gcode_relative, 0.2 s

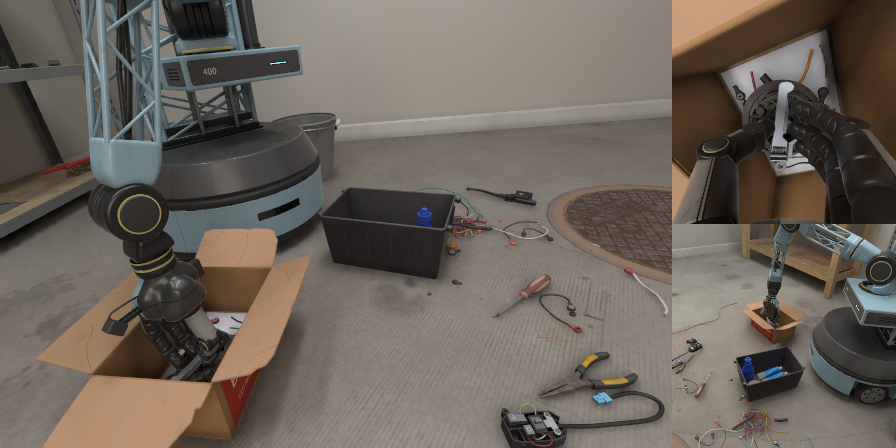R 580 -364 78, 4 6 -100, -95 -31 -6, 17, tips 0 -24 176, 30 17 178, 0 16 178, -30 28 178. Camera 1108 -442 532, -70 55 -45, 65 75 -9

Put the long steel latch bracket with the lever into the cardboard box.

G91 G1 X0.0 Y0.0 Z0.0 A0.0 B0.0 C0.0 S18.8
M100 (thumb) 0.0 -2.5 0.5
M100 (index) 0.0 1.6 0.5
M100 (middle) 0.0 1.7 0.7
M100 (ring) 0.0 2.0 0.5
